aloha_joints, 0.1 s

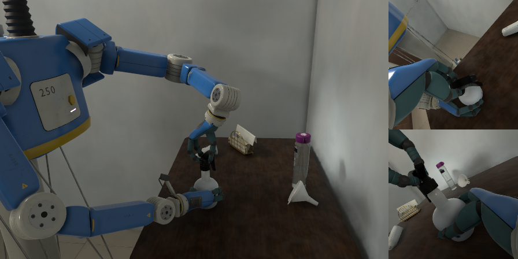R joints 27 13 -61 70 17 4 93, 502 183 50, -9 95 -29, 100 9 0, 74, tips 15 3 126, 22 93 127, 5 90 126. L joints 62 49 -67 89 98 -101 -129, 503 189 170, 16 0 -99, 99 -1 16, 15, tips 16 -33 124, 27 -58 125, 4 -66 124. Torso joints 659. Camera 744 -700 612, -28 89 -35, 96 28 -4
[1.087, 0.860, -1.167, 1.547, 1.718, -1.763, -2.260, 0.15, 0.016, -0.033, 0.124, 0.027, -0.058, 0.125, 0.004, -0.066, 0.124, 0.466, 0.218, -1.064, 1.217, 0.299, 0.063, 1.619, 0.77, 0.015, 0.003, 0.126, 0.022, 0.093, 0.127, 0.005, 0.090, 0.126, 0.659]

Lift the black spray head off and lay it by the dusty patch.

[1.063, 0.895, -1.144, 1.556, 1.766, -1.680, -2.045, 0.01, 0.019, -0.058, 0.114, 0.020, -0.041, 0.118, 0.004, -0.059, 0.123, 0.465, 0.215, -1.065, 1.207, 0.296, 0.073, 1.615, 0.62, 0.014, 0.047, 0.121, 0.021, 0.072, 0.128, 0.004, 0.071, 0.124, 0.660]
